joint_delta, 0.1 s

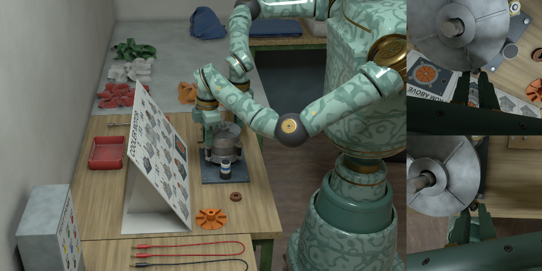R joints 95 16 -106 98 112 -87 94, 432 -26 118, -1 1 -100, 25 -97 -1, 14. L joints 62 9 -51 76 95 -134 -68, 541 72 118, 2 0 -100, -25 97 -1, 14. Torso joints 328. Base. Camera 634 1358 946, -5 -84 -53, -100 7 -1

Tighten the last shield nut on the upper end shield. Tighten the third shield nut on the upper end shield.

R491503512498500486406510 L504506495499511504594510 B500500500
